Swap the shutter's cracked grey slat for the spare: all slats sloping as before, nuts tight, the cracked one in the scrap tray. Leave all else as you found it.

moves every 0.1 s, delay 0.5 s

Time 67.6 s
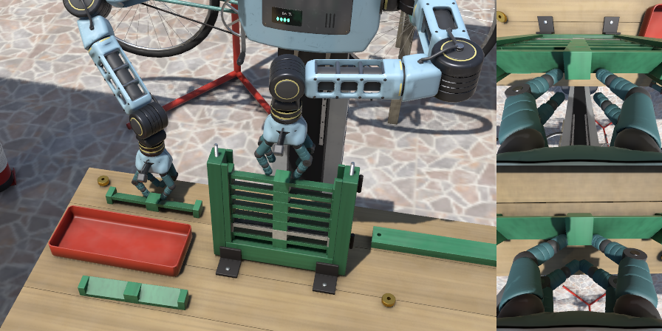C544 R440801542498600499402499521025t519480630i519521631m481505626r481495626e407696590 L516741500500600500402500521041t519529631i519471631m481471631r481529631e593684503

Rt500491500m500517503r500484503 Lm500522489r500478489
R501498500t500496500i500503499m500516503r500484503 Lt500477490i500534483
R501494500m500511503r500489503
R501481500i500499500r500493502 L502498501
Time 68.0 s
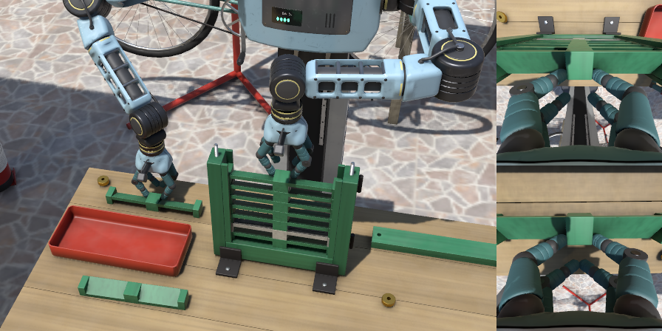C544 R440801542498600499402499521031t519477631i519524631m481508627r481492626e407696590 L516741499500600500402500521027t519522630i519479630m481489627r481511627e593684503

R501466501m500504501r500496501 L502495501
R501447501 L502485501
R501432501r500498500 L501474501
R501421501 L501462501
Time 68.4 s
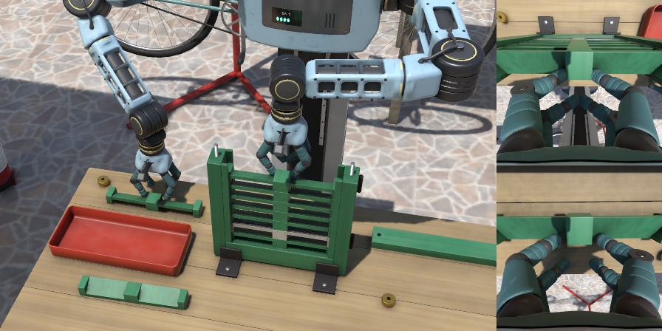C544 R440800541498600499402499521043t519470631i519529631m481526630r481475630e407696590 L516741499500600500402500521025t519520630i519479630m481495626r481505625e593684503

R501417501 L501454501
R501417501 L501450501
R502420502 L501449501
R502432502 L502455501
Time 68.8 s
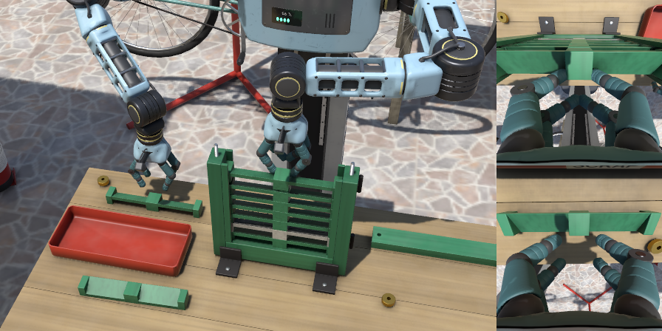C544 R440787541498600498402499521042t519470631i519529631m481528631r481472631e406690596 L516738499500600500402500521025t519520630i519479630m481495626r481505625e593683503

R501447502 L502463501
R501466501 L502476501
R501482501 L501487501
hold
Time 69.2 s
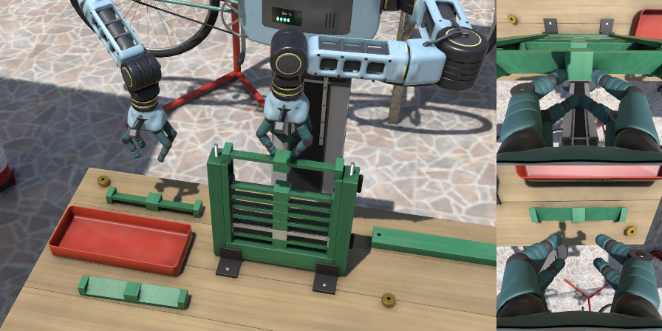C544 R440762541498600498402499521042t519470631i519529631m481529631r481471631e406683607 L516723499500600500402500521025t519520630i519479630m481495626r481505625e592676503

hold
hold
hold
R502486500 L514490499
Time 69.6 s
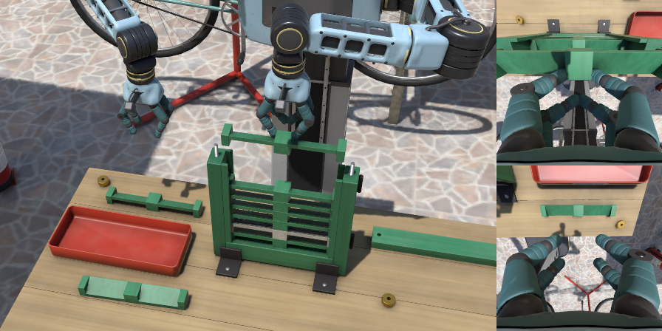C544 R440748542498600498402499521042t519470631i519529631m481529631r481471631e407681610 L516714500500600500402500521025t519520630i519479630m481495626r481505625e592672504

R503471500 L528483495
R507453497 L550482490499500500500
R513442495 L569488487
R524438489 L582494484498500500500
R534440483 L588498482
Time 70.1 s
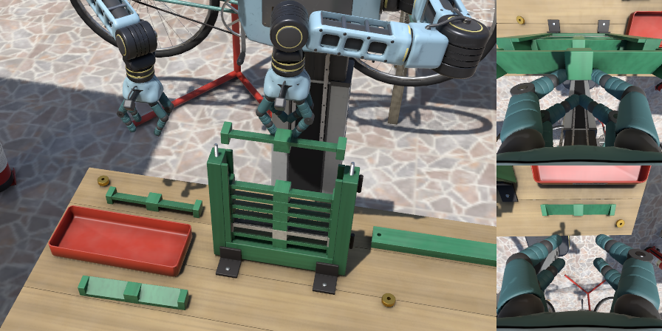C544 R440747542498600499402499521042t519470631i519529631m481529631r481471631e407681610 L517713499500600500402500521025t519520630i519479630m481495626r481505625e592672504

R545449477e497498435 L589499482498501499500
R553460472501500499500e502494423 L589501482
R560474468e509491416 L589504482
R564484466 L588510483499500499500
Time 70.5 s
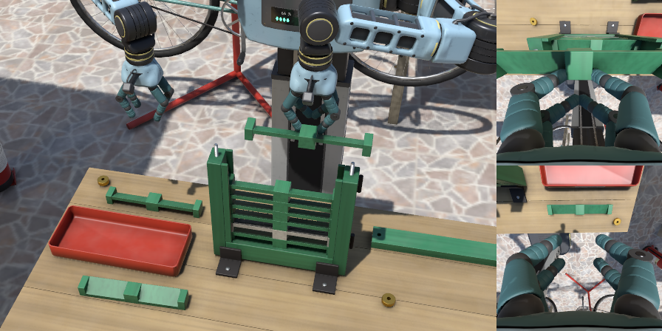C544 R443732540498600498402499521042t519470631i519529631m481529631r481471631e406680608 L534709496499600499402499521025t519520630i519479630m481495626r481505625e609672506

R567492466 L584522484499500499500
R568496465 L577537486
R568499465 L563554489499500499500
R567500465500500499500 L547568492
